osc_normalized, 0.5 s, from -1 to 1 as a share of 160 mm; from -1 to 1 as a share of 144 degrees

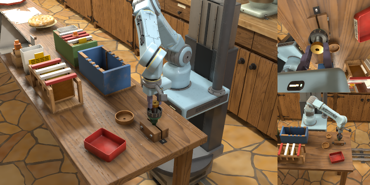R 482 351 964, 0 0 -100, 100 2 -1, 31. Base. Camera 1088 1165 1657, -47 -70 -53, -83 56 0

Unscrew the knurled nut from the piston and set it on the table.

[-0.010, 0.035, -0.002, -0.001, 0.000, 0.146, 1.00, 0.000, 0.000, 0.000]
